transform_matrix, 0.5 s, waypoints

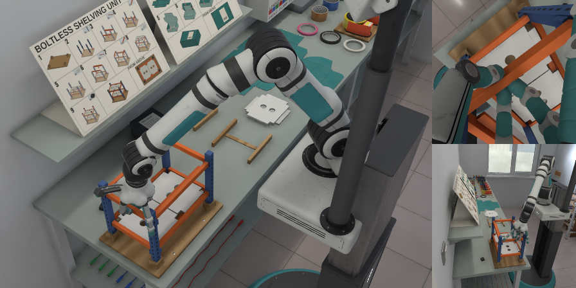R 458 404 239, 23 -3 -97, 2 -100 3, 9, tips 0 -14 146, 100 -33 140, 7 10 146, -7 9 146, -90 -29 145. Base. Camera -273 1051 1417, 41 -59 -70, -82 -57 1
matrix: 0.972 0.019 0.235 0.458 0.027 -0.999 -0.029 0.404 0.234 0.035 -0.972 0.239; gripper: 0.009; thumb: 0.000 -0.014 0.146; index: 0.100 -0.033 0.140; middle: 0.007 0.010 0.146; ring: -0.007 0.009 0.146; little: -0.090 -0.029 0.145
base: 0.000 0.000 0.000

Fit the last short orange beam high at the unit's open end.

matrix: 0.972 0.019 0.233 0.458 0.027 -0.999 -0.031 0.404 0.232 0.036 -0.972 0.237; gripper: 0.018; thumb: 0.000 -0.019 0.146; index: 0.102 -0.033 0.138; middle: 0.011 0.015 0.145; ring: -0.011 0.014 0.146; little: -0.094 -0.030 0.143
